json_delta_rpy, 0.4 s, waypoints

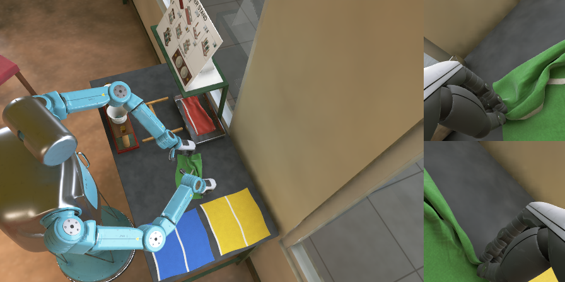R 602 -124 24, -10 0 -100, 100 0 -10, 0, tips 14 28 123, 20 41 122, 4 41 122. L 592 86 24, 0 1 -100, -100 -1 0, 0, tips 14 -44 122, 22 -54 125, 4 -53 124. Base. Camera 271 -611 1500, 27 43 -86, 92 -38 10

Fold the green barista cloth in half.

{"right": {"position": {"x": 0.4, "y": 0.3, "z": 0.0}, "rotation": {"roll": 0.2, "pitch": -0.6, "yaw": 0.0}, "thumb": {"thumb_x": 3.3, "thumb_y": 24.6, "thumb_z": -8.8}, "index": {"index_x": -2.2, "index_y": -12.6, "index_z": -7.2}, "middle": {"middle_x": 0.6, "middle_y": -3.5, "middle_z": -2.2}}, "left": {"position": {"x": 0.1, "y": 0.7, "z": -0.5}, "rotation": {"roll": -0.1, "pitch": -0.3, "yaw": 0.1}, "grip": 0.21, "thumb": {"thumb_x": 1.6, "thumb_y": 16.2, "thumb_z": 1.9}, "index": {"index_x": -1.0, "index_y": -11.6, "index_z": -0.1}, "middle": {"middle_x": 0.5, "middle_y": -12.8, "middle_z": 1.2}}, "base": {"forward": -0.1, "left": -0.4, "turn_left": 0.0}}
